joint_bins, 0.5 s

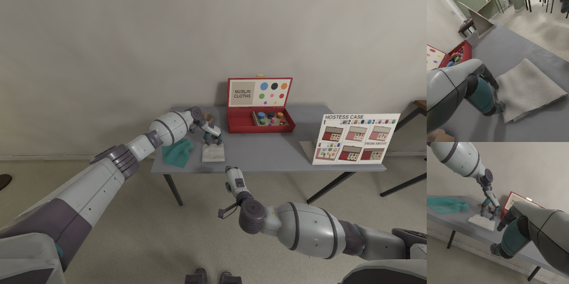R joints 32 50 -76 131 -36 -69 94, 473 -71 79, 51 17 -85, 86 0 51, 24, tips 21 27 153, 22 89 154, 8 54 93. L joints 65 19 -63 60 88 -65 -64, 757 0 22, 0 0 -100, -1 100 0, 24, tips 22 -27 153, 23 -89 155, 9 -54 93. Torso joints 554. Base. Head 0 48. Camera 125 0 733, 67 0 -74, 0 -100 0

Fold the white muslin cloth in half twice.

128 128 128 128 128 128 128 52 128 128 128 128 128 128 128 128 128 128 128 128 128 128 128 128 39 128 124 128 128 132 128 128 128 128 128 128 128 128 128 128
